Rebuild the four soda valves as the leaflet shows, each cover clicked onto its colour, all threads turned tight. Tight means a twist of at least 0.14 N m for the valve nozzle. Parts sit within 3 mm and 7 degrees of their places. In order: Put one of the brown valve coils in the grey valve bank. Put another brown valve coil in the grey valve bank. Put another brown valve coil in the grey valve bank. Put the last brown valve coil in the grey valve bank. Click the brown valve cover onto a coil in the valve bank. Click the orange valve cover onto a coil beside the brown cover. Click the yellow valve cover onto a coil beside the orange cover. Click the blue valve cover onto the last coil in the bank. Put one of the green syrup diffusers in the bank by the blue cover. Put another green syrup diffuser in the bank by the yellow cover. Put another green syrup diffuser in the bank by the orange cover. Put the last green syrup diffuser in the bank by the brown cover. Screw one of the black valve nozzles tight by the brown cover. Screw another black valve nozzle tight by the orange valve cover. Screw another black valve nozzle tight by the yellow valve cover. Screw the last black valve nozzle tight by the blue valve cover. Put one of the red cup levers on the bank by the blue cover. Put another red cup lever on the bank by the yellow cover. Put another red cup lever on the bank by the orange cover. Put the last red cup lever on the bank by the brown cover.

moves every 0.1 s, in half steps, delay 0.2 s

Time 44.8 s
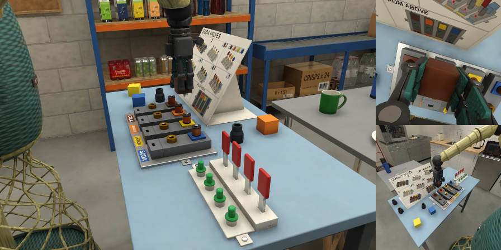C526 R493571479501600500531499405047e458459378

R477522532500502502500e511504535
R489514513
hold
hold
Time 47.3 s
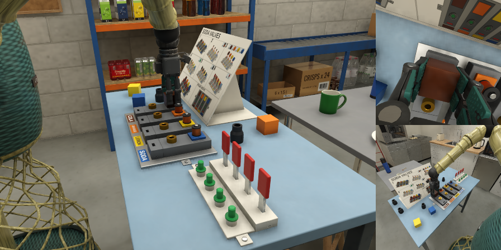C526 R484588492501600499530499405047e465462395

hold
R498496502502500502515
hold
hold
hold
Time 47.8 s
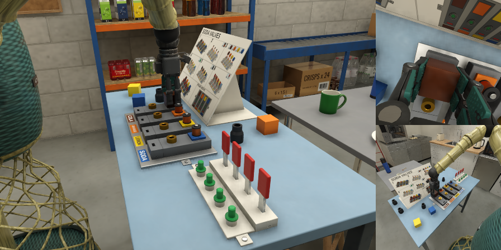C526 R484588492500600500530500405061e465462395

hold
hold
R500476500
R502452496e484484479
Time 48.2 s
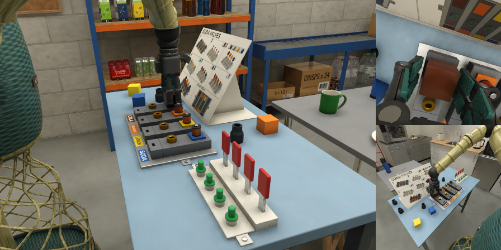C526 R484588492500600500530500405062e465462395

R514438477e478484458
R530442453498500500503e477490440
R548462430e482504427
R559482417500498500504e485514421
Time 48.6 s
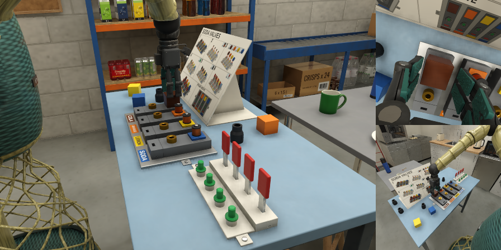C526 R486577488500600500530500405062e461459386

R565492414e488520425
R565496414e490524433
R568500418498500500503e491526439
R572504420498502498505e494526446
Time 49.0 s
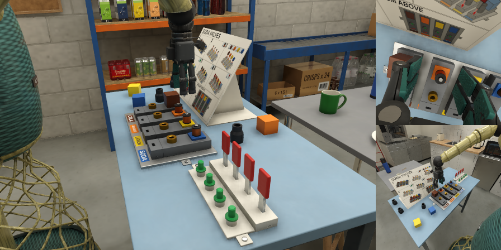C526 R498573473500600501531501405066e459462373

R576508422e496528454
R578508425e499528462
R581510431e504530474
R585512439500498500503e511530485
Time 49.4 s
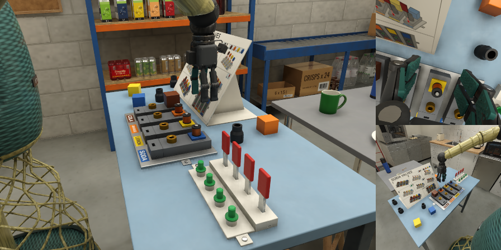C526 R516574453500600500530500405071e457470358

R592516450e520532500
R599520464e529534516
R602524492e539534541
R598526518e547534560
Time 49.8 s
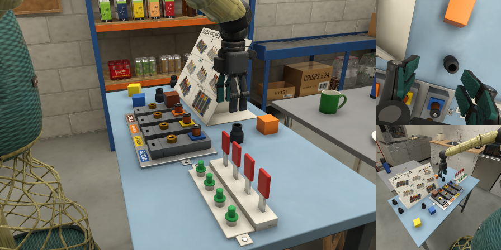C526 R532577441499600501531501405074e460475356

R582526545e548532572
R563522559e544526575
R540514553e531518560
R521508538
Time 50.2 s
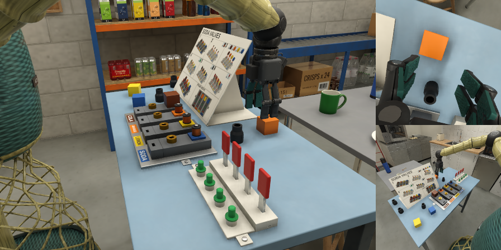C526 R555583444499600500531500405074e472485372

R508502521
R501500512
hold
hold
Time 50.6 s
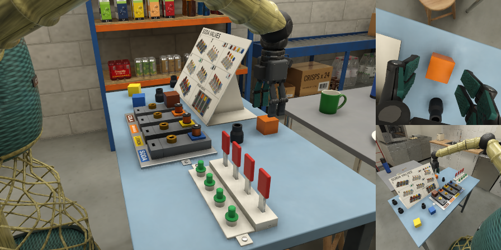C526 R559585450500600500531500405074e474486377

R502514496
R501530492500502500500
R502542494
R502544498
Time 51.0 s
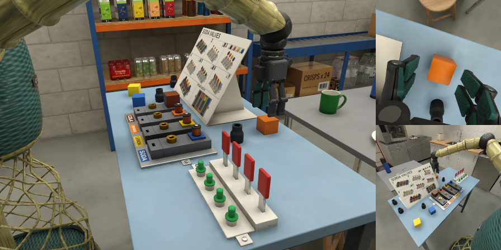C526 R559587450500600500531500405074e474487378

R500538500e508522499
R498530502
R498516502
hold
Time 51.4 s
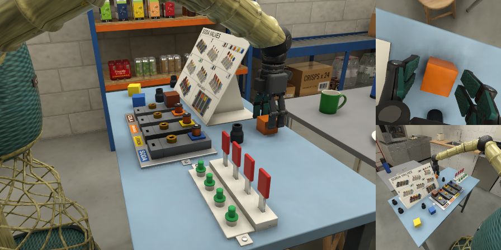C526 R560596450500600500530500405074e476491378

hold
R500498500500500500460
R500500500500500500460
R500500500500500500460
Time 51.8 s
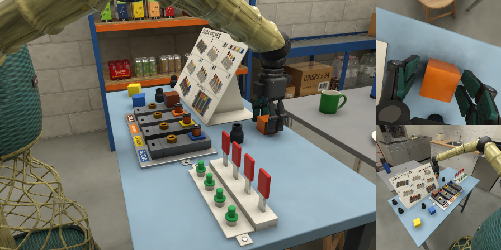C526 R559597450500600500530500405074e476492378

R498500500500500500460
R498500500500500500490
R500500500500500500490
R500500502500500500490
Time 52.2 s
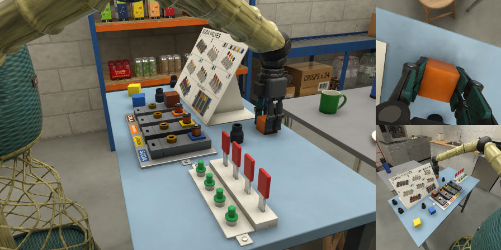C526 R560597450500600500530500405047e476492378

hold
hold
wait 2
R490480497
R475458494
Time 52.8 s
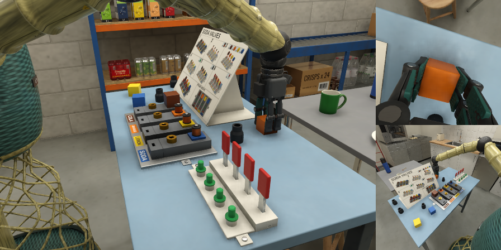C526 R560597450500600500530500405047e476492378

R453440492e471458462
R433434491e462452453
R421434494e458448453
R416438499e456450457
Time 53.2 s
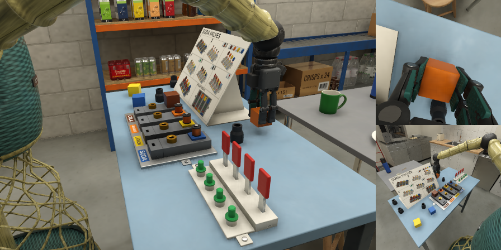C526 R550586448501600500530500405047e470483371

R412444507e459454465
R411452513e462458473
R409458521e466460481
R406466530e471464486
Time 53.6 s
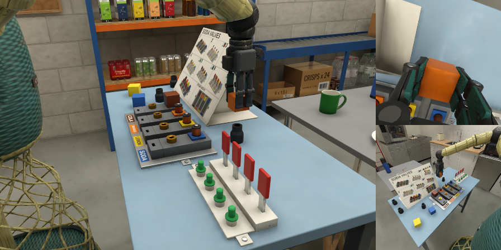C526 R534575449501600500530500405047e463475364

R407474538e476466496
R407482542e480470506
R410492548e487472515
R412502551e494474525
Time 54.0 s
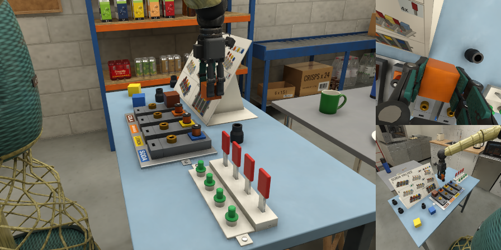C526 R511568457500600500530500405047e455465361

R418516553e503480532
R430526550500500500500e509488537
R453532538e513498531
R476532520
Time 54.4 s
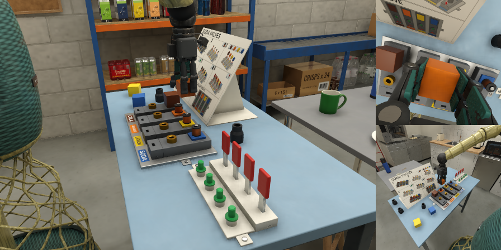C526 R494571467501600500530500405047e455460368

R491520507
R496506502
hold
hold
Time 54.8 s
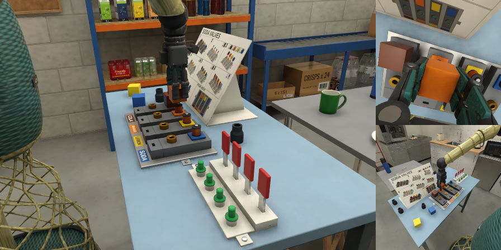C526 R490576470500600500530500405047e457460371

R502514500
R502530500
R502540502
R500540502e517518511
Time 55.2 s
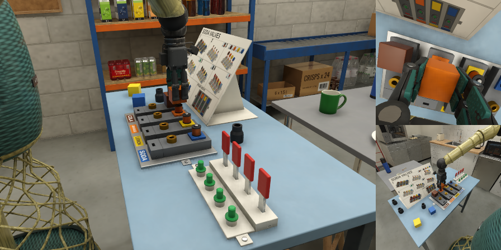C526 R491579470500600500530500405047e458461372

R500534500
R500526500
R500522500
R498524502
